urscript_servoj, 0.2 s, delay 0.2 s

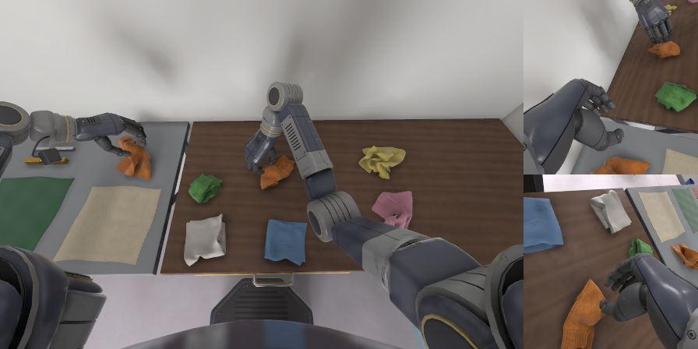R joints -16 47 -6 62 29 -112 -92, 492 -13 908, 11 -21 -97, -51 83 -24, 22, tips 15 28 124, 21 65 125, 4 66 125, -13 66 122, -27 68 109. L joints 81 71 -81 79 113 -67 -63, 496 364 1000, 15 -19 -97, -61 76 -24, 36, tips 15 -21 124, 21 -72 125, 4 -72 125, -12 -72 122, -28 -74 109. Torso joints 623. Base. Head 0 57. Camera 103 2 1471, 54 0 -84, 0 -100 0
servoj([-0.2715, 0.8119, -0.1024, 1.0864, 0.5017, -1.9509, -1.6031]) # right
rq_move(195) # right
set_thumb([0.015, 0.028, 0.124]) # right
set_index([0.021, 0.065, 0.125]) # right
set_middle([0.004, 0.066, 0.125]) # right
set_ring([-0.013, 0.066, 0.122]) # right
set_little([-0.027, 0.068, 0.109]) # right
servoj([1.4117, 1.2391, -1.4102, 1.3778, 1.9765, -1.1743, -1.0964]) # left
rq_move(160) # left
set_thumb([0.015, -0.021, 0.124]) # left
set_index([0.021, -0.072, 0.125]) # left
set_middle([0.004, -0.072, 0.125]) # left
set_ring([-0.012, -0.072, 0.122]) # left
set_little([-0.028, -0.074, 0.109]) # left
set_torso([0.623])
set_base([0.000, 0.000, 0.0000])
set_head([-0.0009, 1.0012])

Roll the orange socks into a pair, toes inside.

servoj([-0.2015, 0.8617, -0.0390, 0.9768, 0.6072, -1.9972, -1.7318]) # right
set_index([0.021, 0.066, 0.126]) # right
set_ring([-0.013, 0.066, 0.121]) # right
rq_move(161) # left
set_index([0.021, -0.071, 0.125]) # left
set_ring([-0.012, -0.073, 0.122]) # left
set_little([-0.027, -0.074, 0.109]) # left
